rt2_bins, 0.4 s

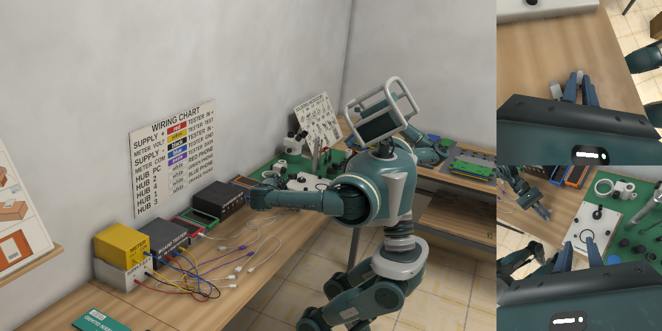R 292 -390 259, 54 39 -74, 59 -81 -1, 26. L 386 -102 20, -32 -59 -74, -88 47 0, 12. Base. Camera -372 1606 1087, 46 -78 -43, -85 -53 4

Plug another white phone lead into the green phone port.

0 128 128 128 128 128 128 195 139 143 178 129 129 154 255 128 128 128
